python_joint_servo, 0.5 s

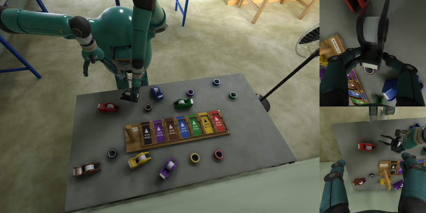R joints 133 66 -88 114 126 -89 -17, 352 -122 320, 0 0 -100, 0 100 0, 126, tips 0 -75 146, 12 74 147, -12 74 147. L joints 153 17 -144 132 24 -16 164, 360 24 76, 32 -19 -93, -87 34 -37, 40, tips 0 29 145, 12 -29 146, -12 -28 146. Torso joints 472. Base. Camera 915 56 879, -49 12 -87, 19 98 3
right.servo_j([2.327, 1.159, -1.528, 1.983, 2.208, -1.559, -0.293])
right.gripper.move(0.126)
right.move_thumb(0.000, -0.075, 0.146)
right.move_index(0.012, 0.074, 0.147)
right.move_middle(-0.012, 0.074, 0.147)
left.servo_j([2.670, 0.289, -2.511, 2.296, 0.411, -0.285, 2.866])
left.gripper.move(0.040)
left.move_thumb(0.000, 0.029, 0.145)
left.move_index(0.012, -0.029, 0.146)
left.move_middle(-0.012, -0.028, 0.146)
torso.move(0.472)
base.move(0.000, 0.000, 0.000)

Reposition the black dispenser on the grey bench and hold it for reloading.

right.servo_j([2.326, 1.161, -1.528, 1.986, 2.208, -1.557, -0.292])
left.servo_j([2.581, 0.196, -2.480, 2.283, 0.648, -0.371, 2.802])
left.gripper.move(0.045)
left.move_thumb(0.000, 0.032, 0.145)
left.move_index(0.012, -0.032, 0.146)
left.move_middle(-0.012, -0.032, 0.146)
